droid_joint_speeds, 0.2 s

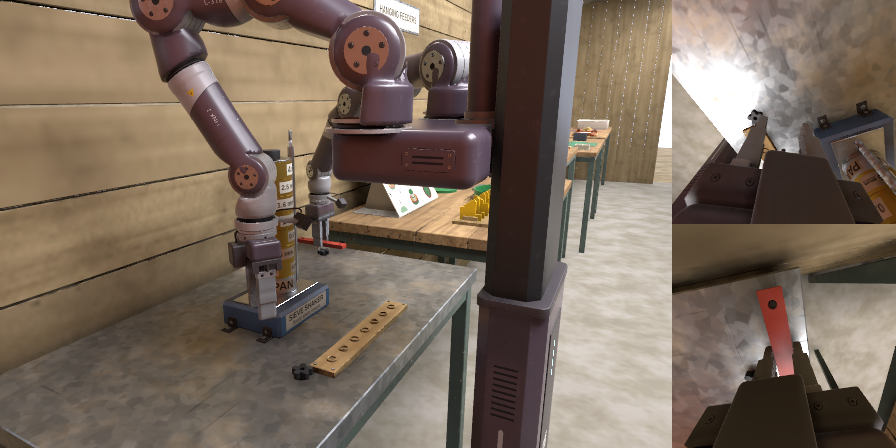R joints 23 96 2 45 0 38 -24, 521 -386 783, -1 0 -100, 1 -100 0, 25. L joints 24 56 27 129 0 -31 33, 225 261 877, -1 -1 -100, 83 -55 0, 46. Torso joints 851. Base. Camera -278 854 1210, 50 -83 -24, -86 -51 -2

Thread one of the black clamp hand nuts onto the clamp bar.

[0.00, -0.62, 0.18, 0.55, 0.00, -0.13, -0.01, 0.87, 0.07, 0.37, 0.16, -0.30, 0.01, -0.25, 0.37, 0.51, 0.000, 0.000, 0.000, 0.00]
